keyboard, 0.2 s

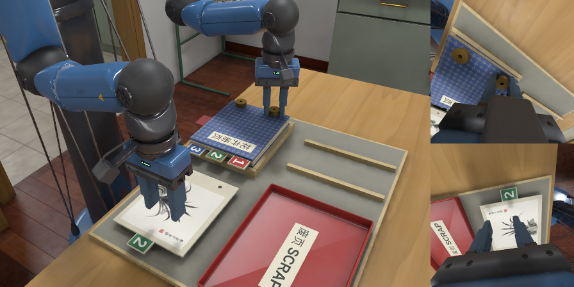R -102 468 459, 0 100 0, -84 0 54, 45. L 122 490 787, 0 100 1, 99 0 -11, 25. Base. Camera 558, -2 60 80, 100 4 0

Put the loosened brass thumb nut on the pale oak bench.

L> r2 q25 x6
